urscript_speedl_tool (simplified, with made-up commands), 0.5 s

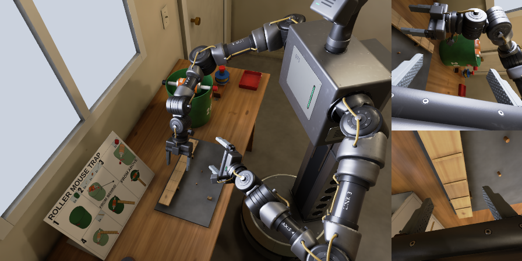R -159 1075 714, -15 91 -39, 94 0 -35, 85. L 11 883 628, -48 31 82, 26 -84 48, 110. Base. Camera 1158, -6 76 65, 100 7 0

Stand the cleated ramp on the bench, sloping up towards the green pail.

right: speedl(in_tool([0.001, 0.001, 0.082, 0.00, 0.00, 0.01]), a=5)
right: rq_move(59)
left: speedl(in_tool([0.000, 0.000, 0.000, 0.00, 0.00, 0.00]), a=5)
left: rq_move(0)
set_base([0.000, 0.000, 0.000])
